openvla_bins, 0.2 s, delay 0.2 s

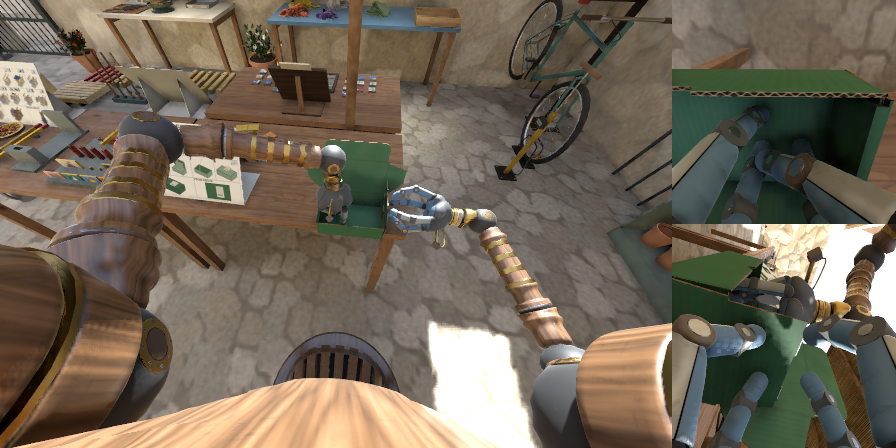R 201 -56 764, -98 -17 10, 10 -88 -46, 58, tips 0 -39 178, 39 0 179, 0 39 179, -39 0 179. L -4 -28 880, 3 56 83, -79 53 -32, 0, tips 0 -26 162, 31 -5 189, -1 -35 190, -29 -3 190. Base. Camera 1541, 0 -56 -83

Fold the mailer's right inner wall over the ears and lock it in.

128 129 137 103 121 124 79 128 128 128 128 128 128 128 128 128 128 128 128 128 128 128 128 128 128 0 128 128 128 128 128 128 128 128 128 127 127 127 128 128 128
